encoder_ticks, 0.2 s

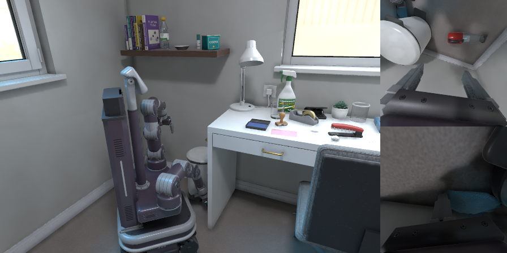R joints -51 89 23 38 -42 28 105, 419 140 18, 32 -10 -94, 30 95 0, 0. L joints 67 -13 -6 130 4 51 -13, 180 439 572, 16 25 -95, -83 56 1, 94. Torso joints 116. Camera -105 -1194 1252, 26 89 -37, 96 -29 -3
1471,3065,2309,2486,1573,2366,3245,0,2808,1901,1985,3532,2092,2627,1898,94,116

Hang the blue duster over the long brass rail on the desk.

1472,3028,2327,2509,1569,2364,3248,40,2807,1901,1985,3532,2092,2627,1898,94,116
